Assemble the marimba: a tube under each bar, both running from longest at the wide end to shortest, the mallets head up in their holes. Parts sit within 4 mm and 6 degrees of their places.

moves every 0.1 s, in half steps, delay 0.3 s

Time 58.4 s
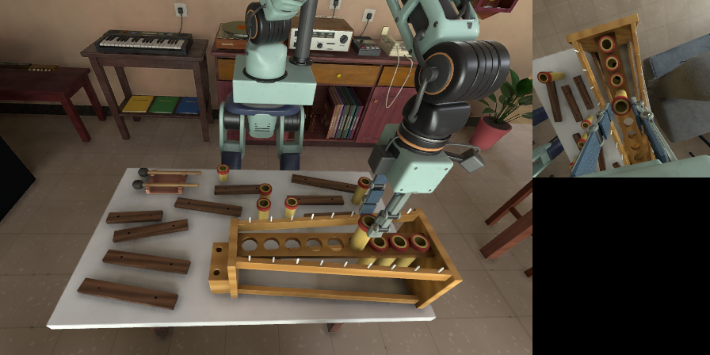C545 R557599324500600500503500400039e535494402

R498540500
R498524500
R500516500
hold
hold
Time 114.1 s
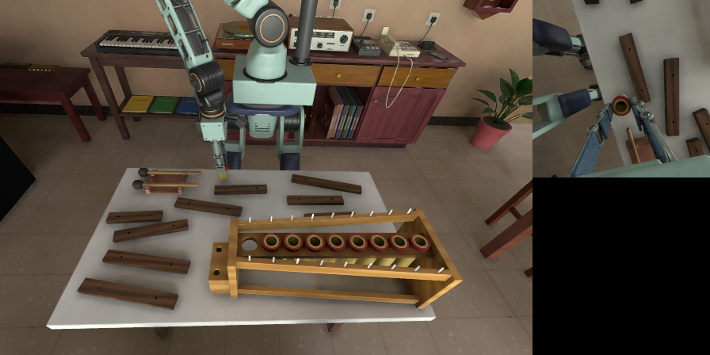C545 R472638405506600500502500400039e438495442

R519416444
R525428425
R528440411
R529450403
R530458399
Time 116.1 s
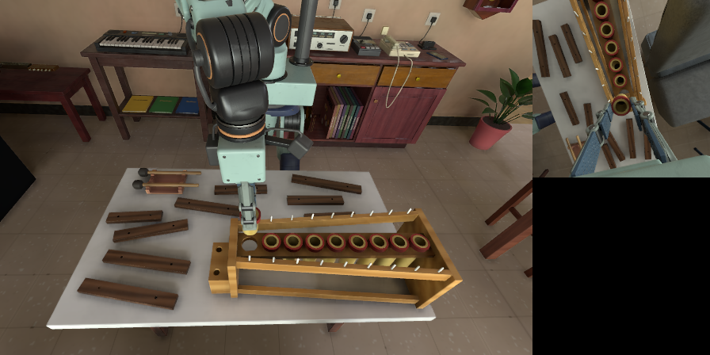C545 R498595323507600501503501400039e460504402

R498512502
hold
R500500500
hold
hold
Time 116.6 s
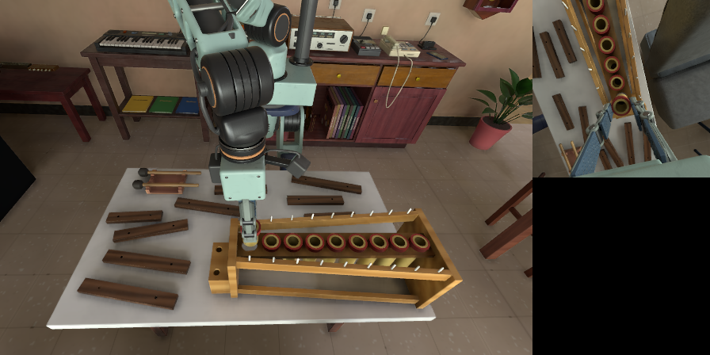C545 R498602322507600500503500400039e460507399

hold
R498508498
R498516498
R498520498
R500520500
R500528502
R500534502
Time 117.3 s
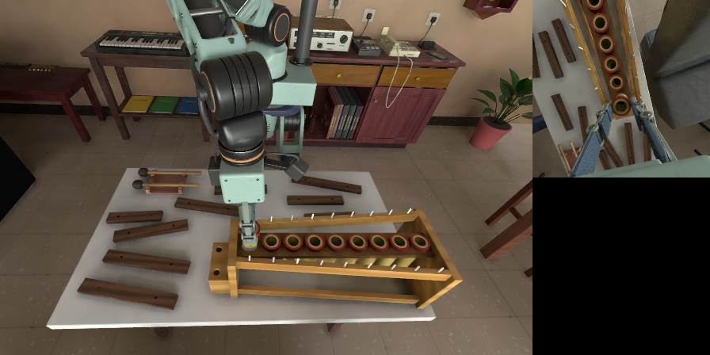C545 R498603322507600500503500400039e460508399

R500536502
R500532500
R500524500
R500516500e494514497
Re494510499
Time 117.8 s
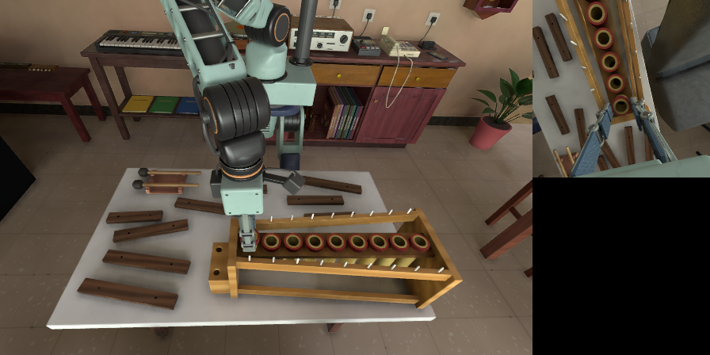C545 R498611322507600501503500400039e460511397

hold
hold
hold
R498500500500500500510
R500500500500500500506
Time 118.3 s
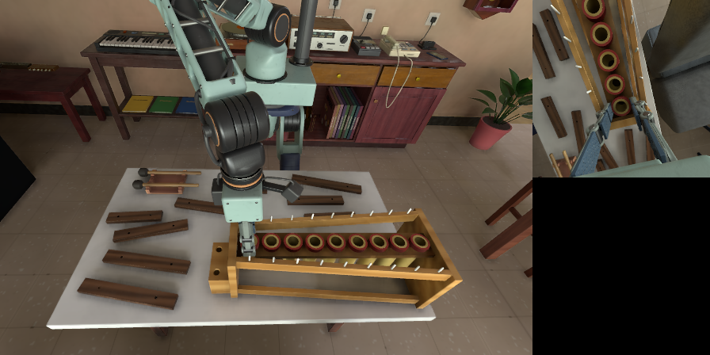C545 R498615322507600500503500400039e459513396

R500500500
hold
R500498500
R500488500
R500472500
R500448500
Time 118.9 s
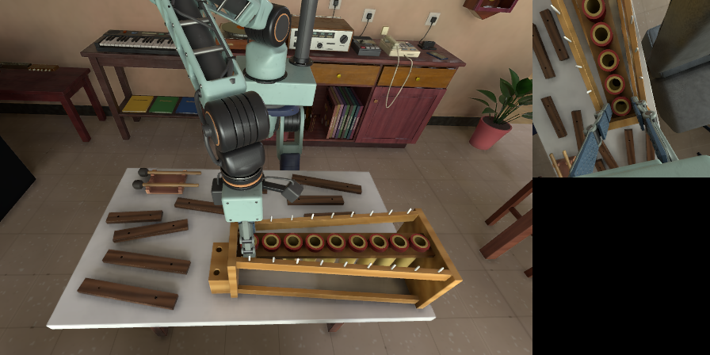C545 R498615322507600500503500400045e459513396

R500430502500500500507
R505430506
R514444517
R534466539
R550486560e500464526
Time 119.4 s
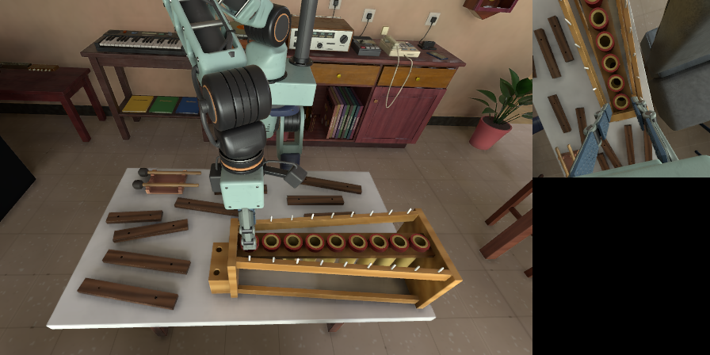C545 R498604322507600500503500400045e460508399

R561506573
R564522578
R566532580
R564536578
R564540576502498502500
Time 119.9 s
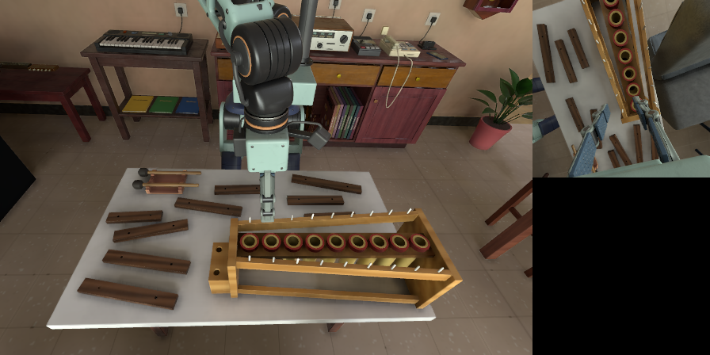C545 R508597334506600500503500400052e461498406

R564542576e532488495
R561544573500500502500e533492491
R559548575500500504500e543492484
R561552573e550496477
R559558569500498502500e556502473
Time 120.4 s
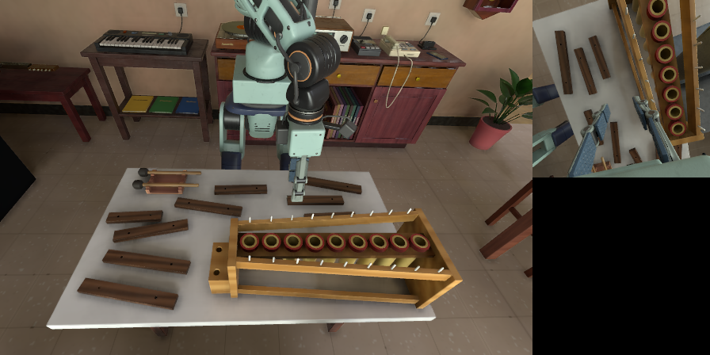C545 R526607355505600500504500400052e468491408

R554564565500498502500e561510466
R550568562500500502500e567518461
R541572550500500502500e564528458
R532574539500500502500e562534460
R520564524e549534465
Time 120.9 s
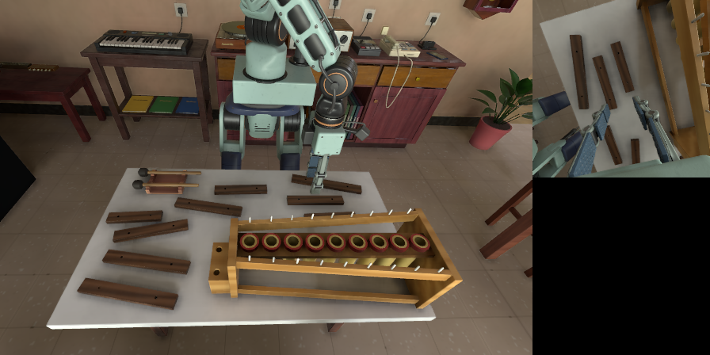C545 R540621373502600500505500400052e483491401

R511552513e534530473
R505536506e520522482
R500522502e511514491
R500508500e504506496
R500502500e502504498
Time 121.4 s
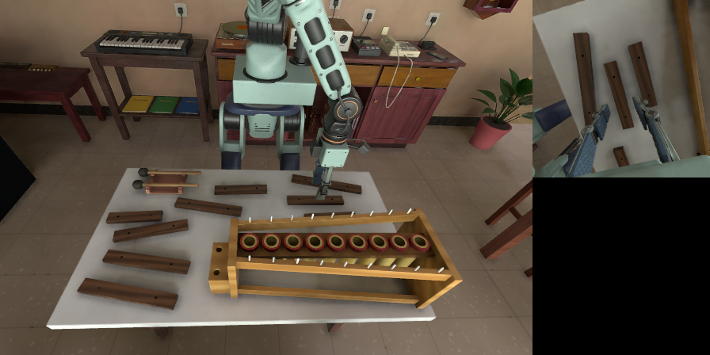C545 R549641384500600500505500400052e498499391

Re502502500
hold
R500500498
hold
hold
hold
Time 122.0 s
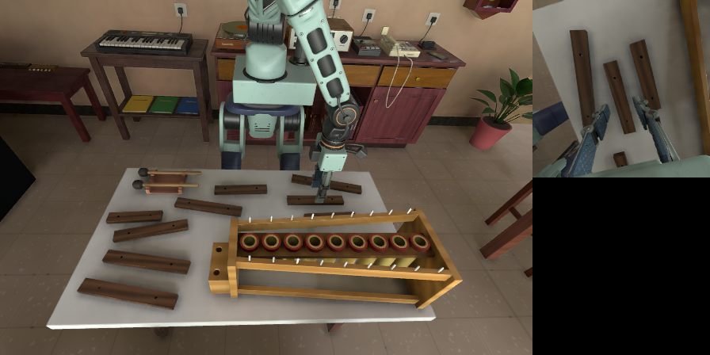C545 R549644384500600500504500400052e499501390

R500510502
R500520502498500502500
R500528502
R502530500
R500526500
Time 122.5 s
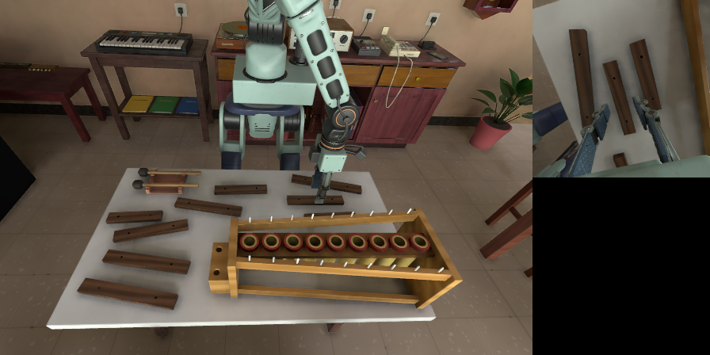C545 R549645385500600500505500400052e499502389

R500516500500500500470
R500508500
R500504500
hold
hold
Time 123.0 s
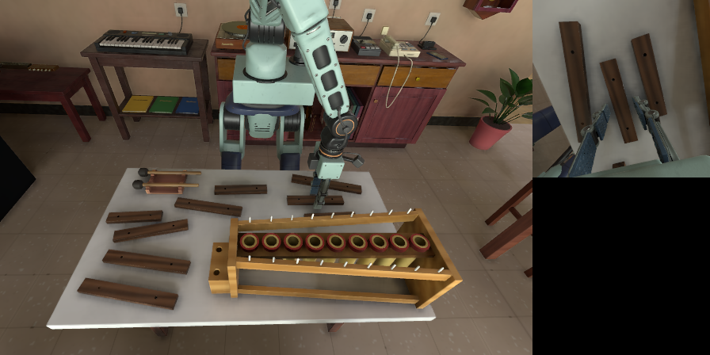C545 R549651385500600500505500400048e504506386

hold
hold
R500488500
R500472500
R500448500500502500500e474466523
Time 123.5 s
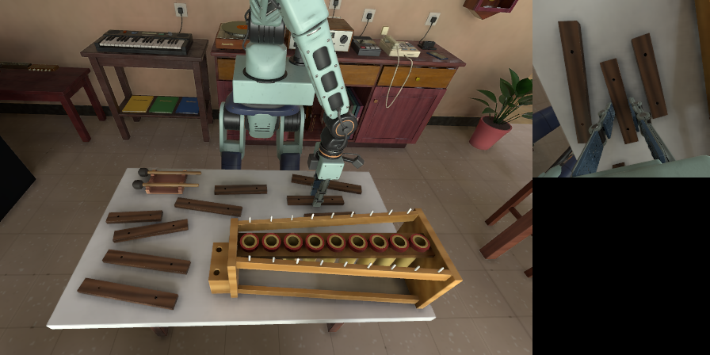C545 R549652385500600500505500400031e504506386

R500426500500508500500e467452535
R500416500500518500500e468444543
R500420502502526500500
R500424498502534500500
R499430494500536500500
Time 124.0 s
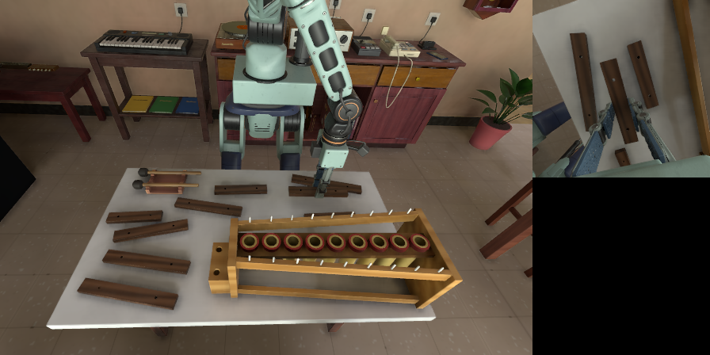C545 R549639384500600499500499400031e499499391

R499436486500536500500
R494440478500536500500
R491444469502536500500
R490448461500536500500
R490454455500536500500e483492516
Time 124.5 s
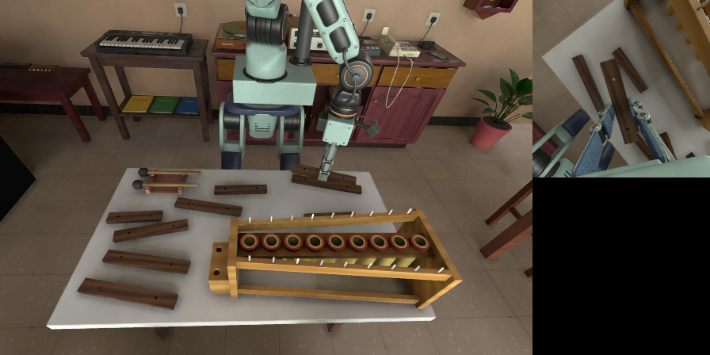C545 R549621383499600499472499404031e494485404

R485458451500534500500
R485462445500534500500
R485466443498536500500
R484470441498536500500
R484474441500536500500
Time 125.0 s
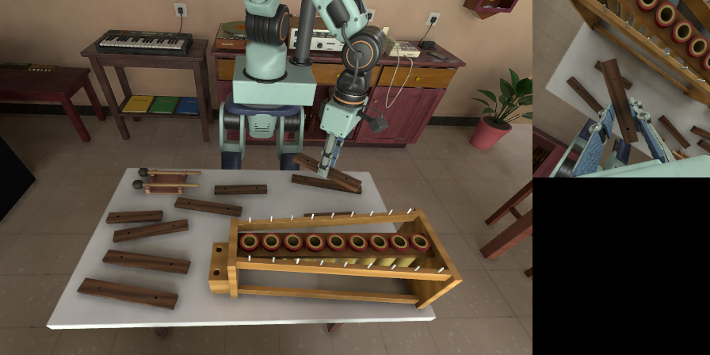C545 R545606371500600500440500420031e489481410

R484476439500536500500
R484478437498536500500
R484480437498536500500
R484480437498536500500
R484484439500534500500e502520476
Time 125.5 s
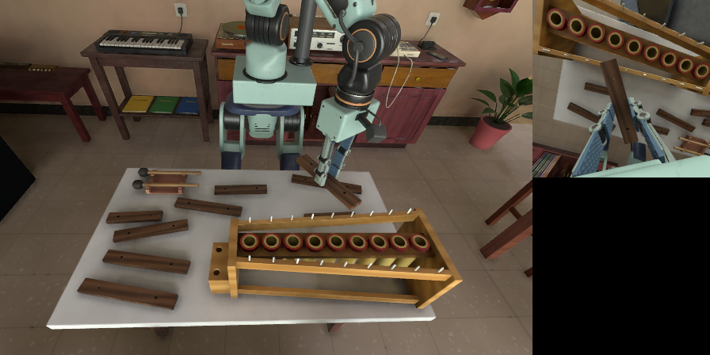C545 R542599356500600501418500443031e489482409

R484486437498534500500e502524474
R484492433498536500500
R483496431498534500500
R484510433498528500500
R485526443498520500500
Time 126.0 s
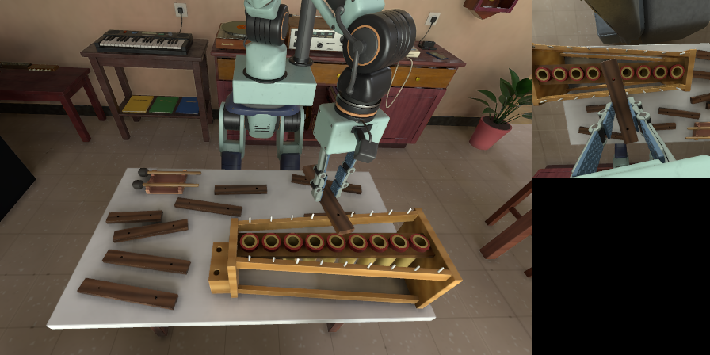C545 R537594338500600500403500476031e490487403

R490538463498512500500
R496544484
R500534496498502500500
R500522500
R500508500
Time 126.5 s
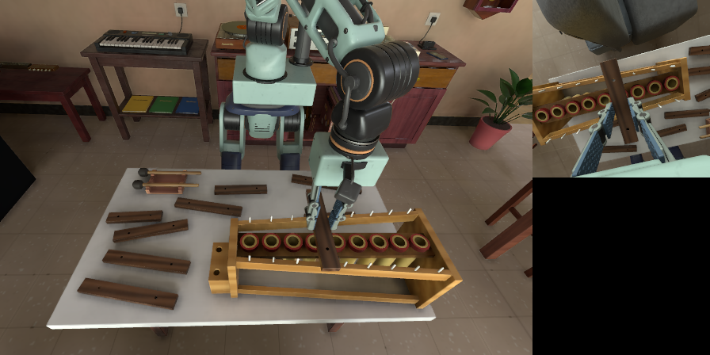C545 R534600323500600500400500496031e492496394

hold
hold
R500502500
R502508502
R502510502
R500512502500498500500
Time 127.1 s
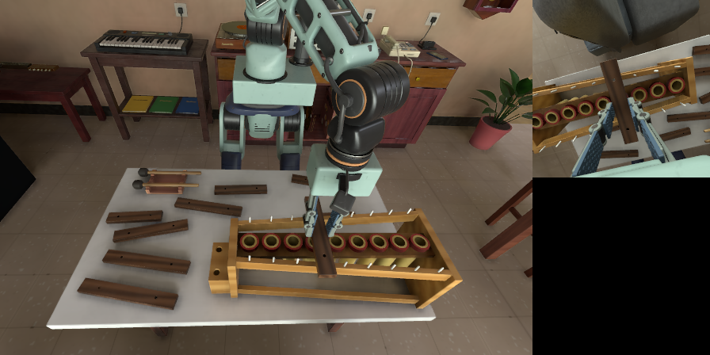C545 R534604323500600500400500497031e493498393

R500514502
R500516502
R500516502
R500516500
R500514500
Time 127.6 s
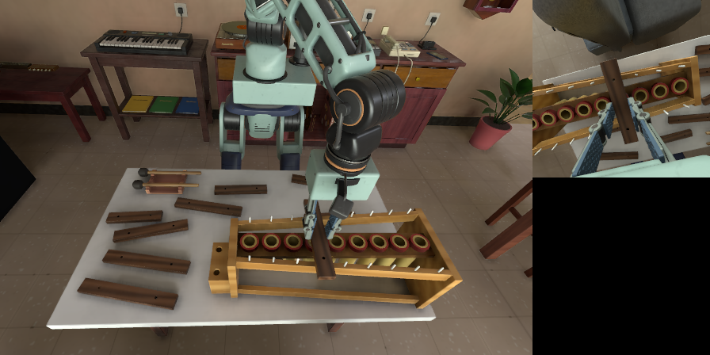C545 R534607324500600500400500496031e493499392

R500512500
hold
hold
R500500500
hold
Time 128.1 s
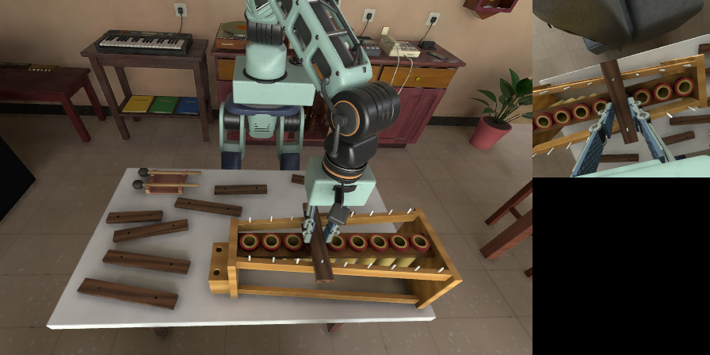C545 R534610324500600500400500496031e493501391

hold
R500500500500500500500
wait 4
R500500500500500500510
R500500500500500500505
hold
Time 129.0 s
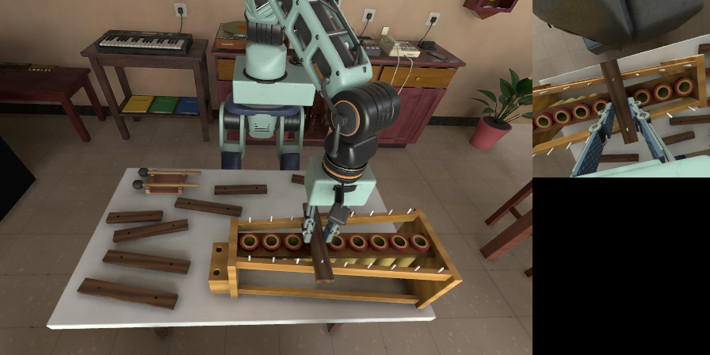C545 R534610324500600500400500496031e493501391

hold
R500498500
R500490500
R500476500500502500516
R498452504500504500500
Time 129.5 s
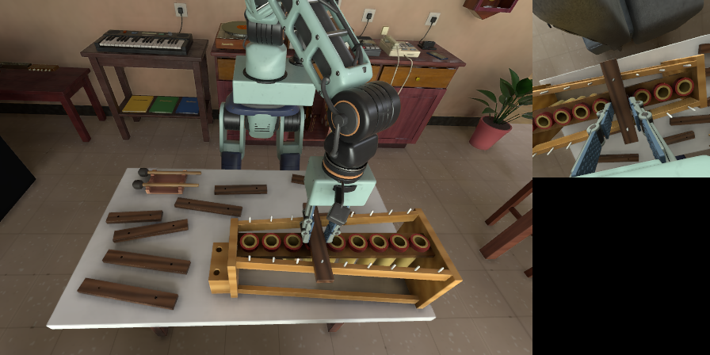C545 R534610324500600500400500496036e493501391

R493436513500506500500
R481442530500514502500
R469464549500522502500
R462488560500530500500
R458504564500536498500
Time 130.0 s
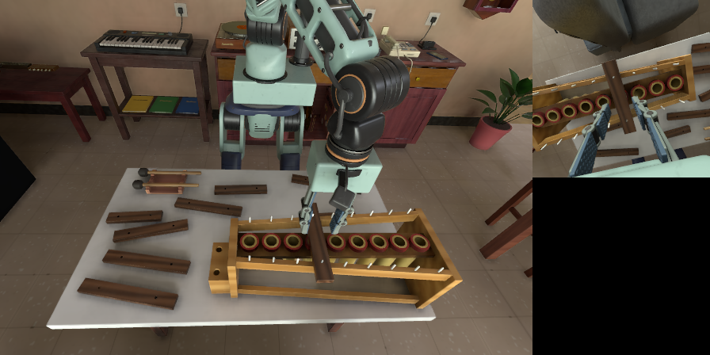C545 R533601325500600500400500499052e493495395

R460514562500538500500e484466544
R460520560502536500500
R460526562502536500500
R462528562500538500500
R464528560500538500500
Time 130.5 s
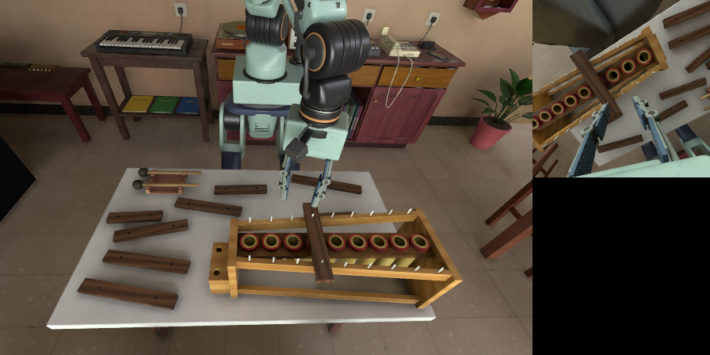C545 R523598340500600499404500527052e489483408

R461530558502536500500
R460534560502536500500
R463534558500536500500
R464534560500538502500
R463534558500536502500
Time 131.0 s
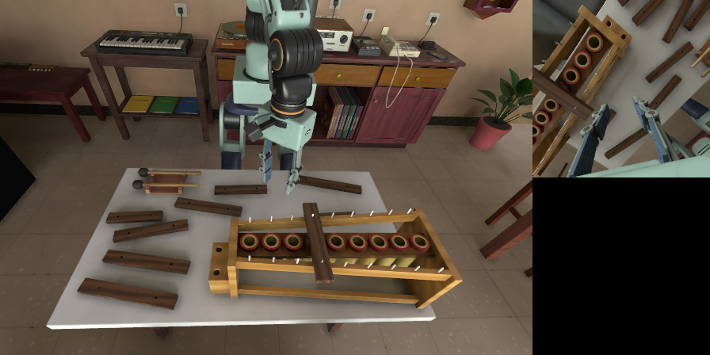C545 R512606357500600499419500559052e488476418

R465538556500536500500
R465540554500536500500
R465542554502538500500
R467544553502538500500
R469548549500536500500
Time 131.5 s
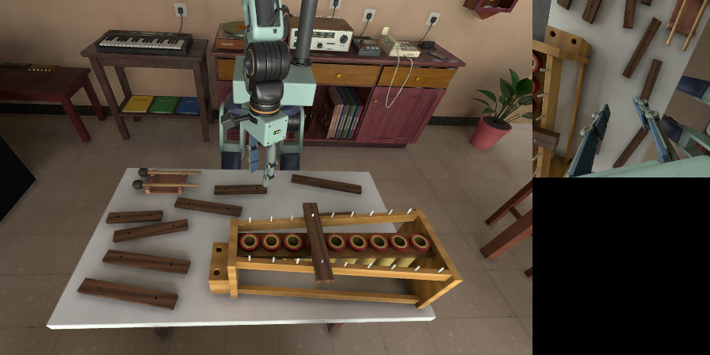C545 R502616372500600499444501583052e489474422

R469554549500536502500
R470560545500534502500
R474562539500530500500
R481558528500520500500
R488550519500512502500
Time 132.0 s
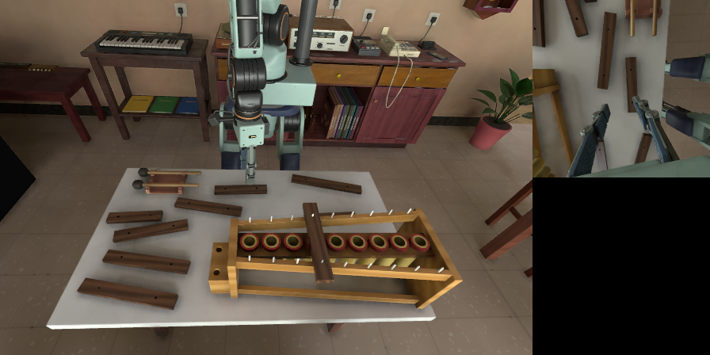C545 R493629386500600500476500597052e489476418

R495536509
R498522502
hold
R500502500
hold
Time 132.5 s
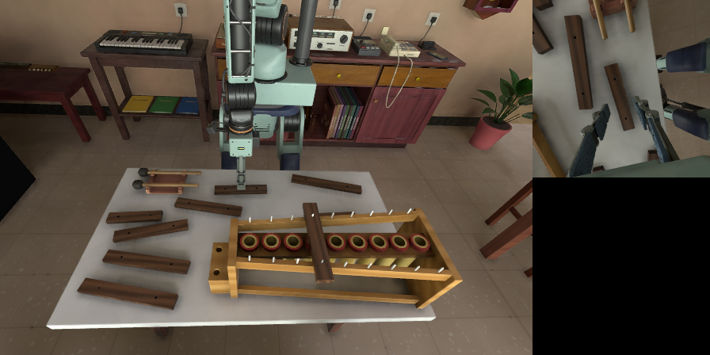C545 R489643393500600500493500600052e490486405

hold
R500502500
R500508500
R500518498500500498500
R500528498
R500530498
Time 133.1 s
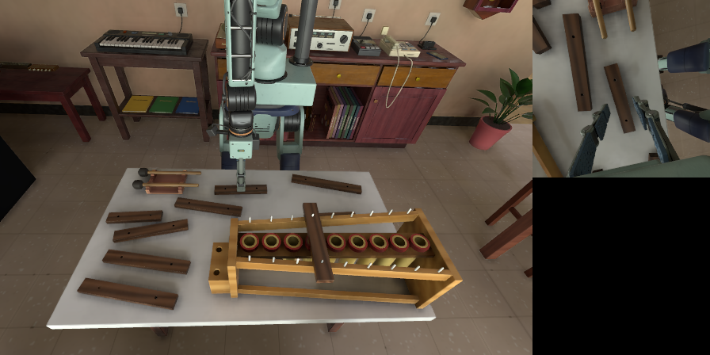C545 R488644393499600500493500600052e491487403

R500524500
R500516500500500500471
R500508500
R500504500
hold
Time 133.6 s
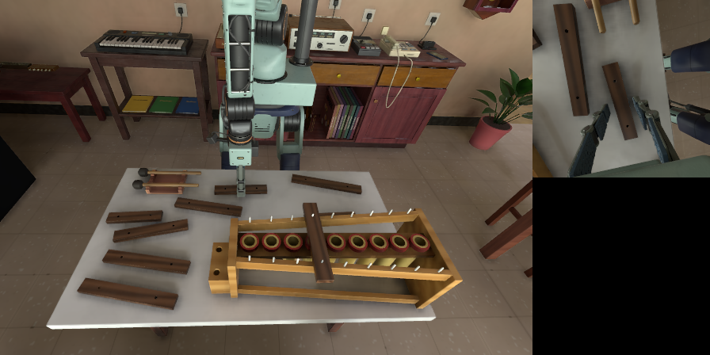C545 R489650393500600500493500600052e491493397

hold
hold
hold
hold
R500488500
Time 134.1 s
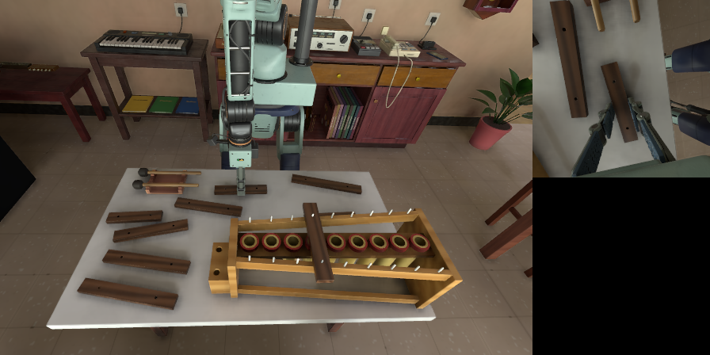C545 R488652393500600500493500600031e491494396

R500470500
R500442500500498500500
R502418500500492500500
R500408500502480500500e471426599
R502410498502472500500
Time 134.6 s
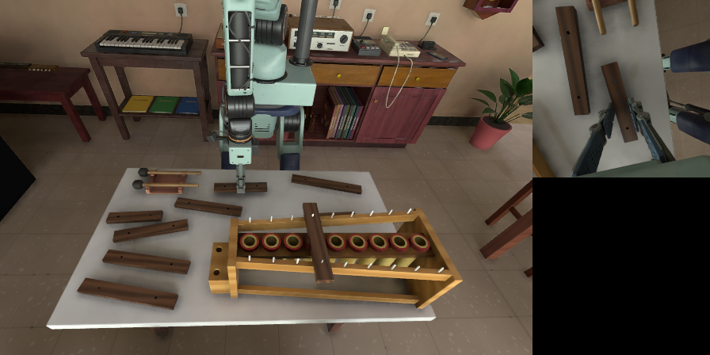C545 R488648393500600500493500600031e490491399

R505420485500466498500
R513428473500462498500
R520438458502462500500
R525448447502462500500
R526456439500462498500
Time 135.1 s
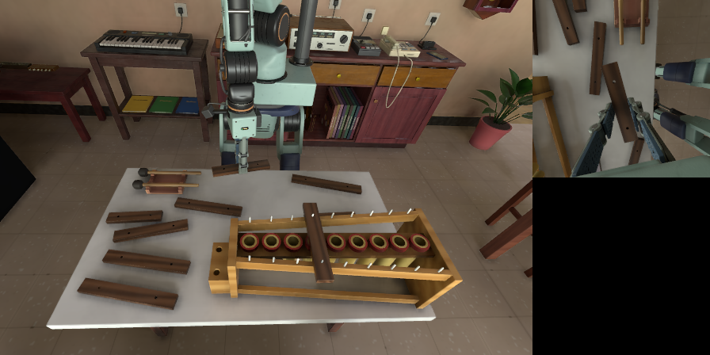C545 R489624391500600499470500595031e485474423

R528458437500462498500
R530464435500462500500e489508487
R532468435500462500500
R530470433500464498500
R532472433498464498500
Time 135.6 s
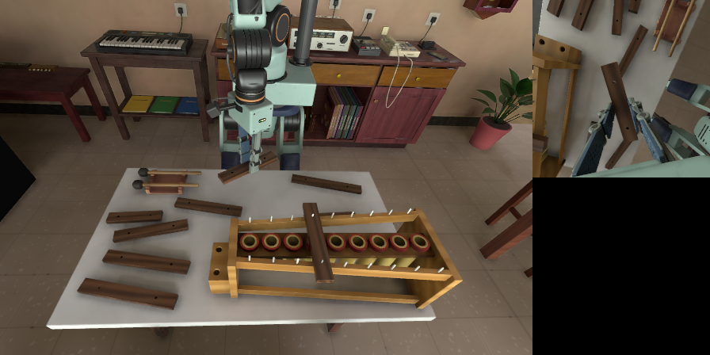C545 R496611376500600501438500579031e485471429

R532474433498462500500
R532474433500462500500
R532476433500464500500
R532478431500464500500
R534480430498462500500
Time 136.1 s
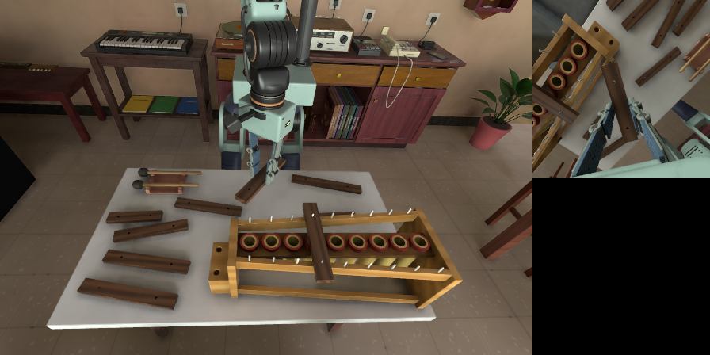C545 R505603358500600500415500552031e483475422

R532482431498462500500
R532486431498464500500e497540452
R535490428500464500500
R533502429500470500500
R534514432498476498500
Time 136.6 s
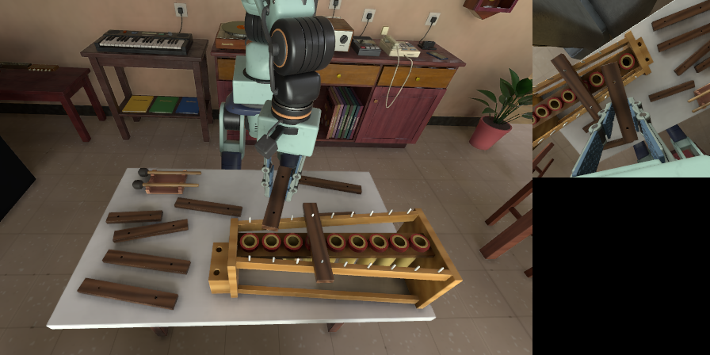C545 R514597339500600501402500519031e483483410

R522530454498486498500
R510540477498494500500
R503536492
R502522498
R500510502
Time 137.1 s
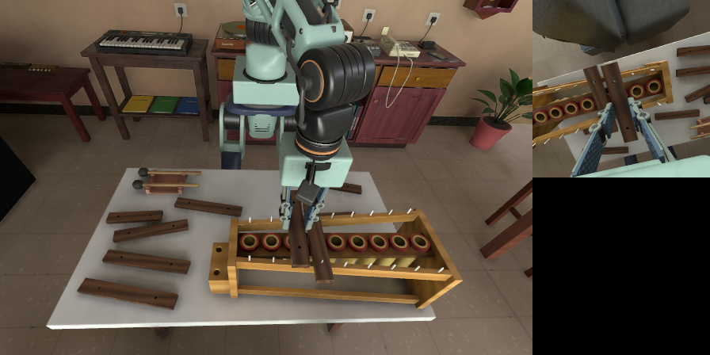C545 R522601323500600501400500497031e485496396

hold
R498500500
hold
hold
hold
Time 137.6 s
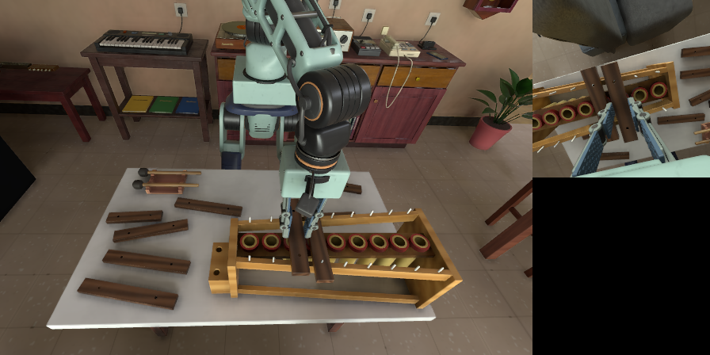C545 R522605323500600500400500497031e486499394

R500504502
R500508502
R500512502
R502512500
R500514500
R500514498
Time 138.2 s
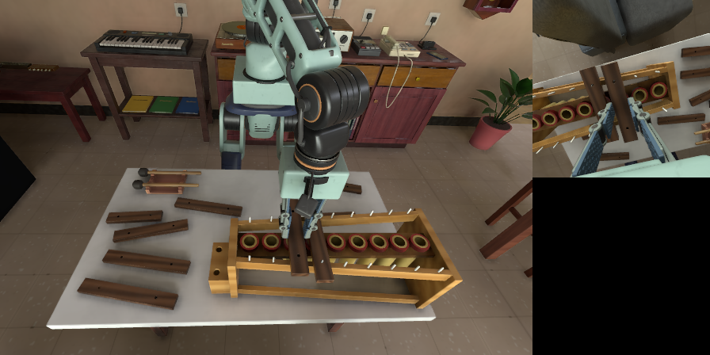C545 R522606323500600500400500497031e486499394

R500512500
R500510500
hold
hold
hold
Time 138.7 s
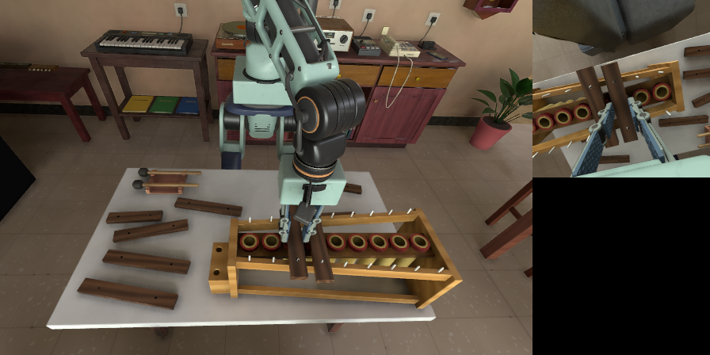C545 R522610323500600500400500497031e486500393

R500500500500498500510
R500500500500498500505
R500500500500500500500
hold
R500494500
R500482500
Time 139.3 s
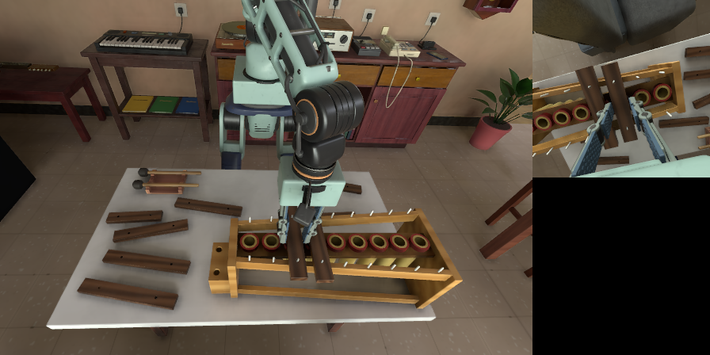C545 R522610323500600500400500496039e486501393

R500460500500502500516e495486511
R500436502500504500500
R505428510500510500500
R516432521500520500500
R527452534500528500500
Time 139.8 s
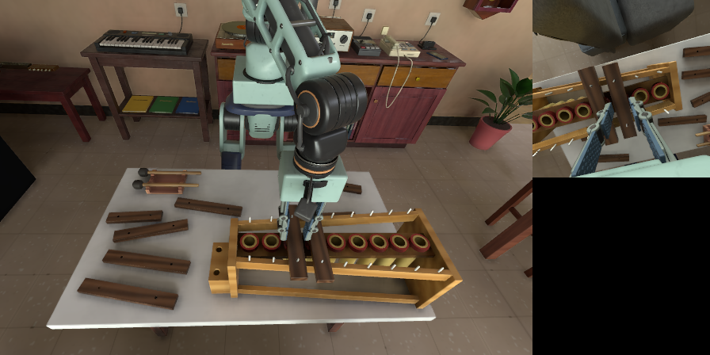C545 R522608323500600500400500497036e485499394

R536478543500532500500
R539500551502536500500
R541514550502536500500
R539524547500536500500
R537530547500536500500e519488510
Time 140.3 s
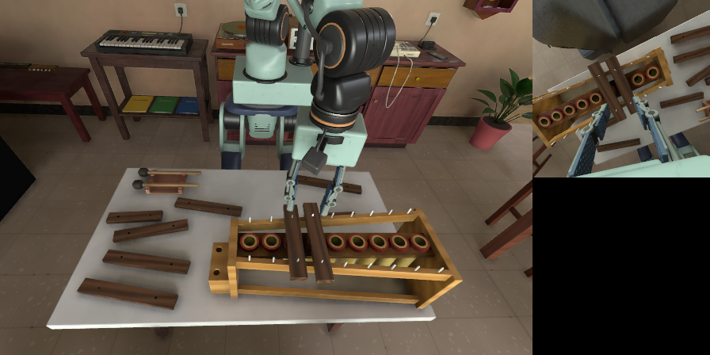C545 R527592330500600500401500517052e489489402

R536532545500536500500
R536534545500536500500
R536536543500534500500
R536538543500536500500
R534538541500536500500
